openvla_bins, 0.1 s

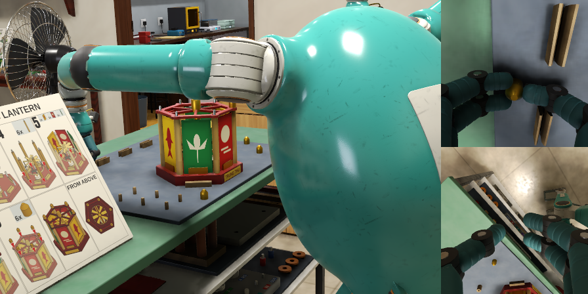R 358 -233 1591, 4 97 25, 43 21 -88, 18, tips 0 -18 145, 12 17 146, -12 17 147. L -361 50 1549, 1 96 27, 87 12 -48, 8, tips 0 16 130, 12 -10 131, -12 -10 131. Base. Camera 445, -4 -97 -26

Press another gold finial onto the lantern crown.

128 128 128 128 128 128 37 128 128 128 128 128 128 128 128 128 128 128 128 128 128 128 12 128 127 127 128 128 128 128 129 128 128 128 128
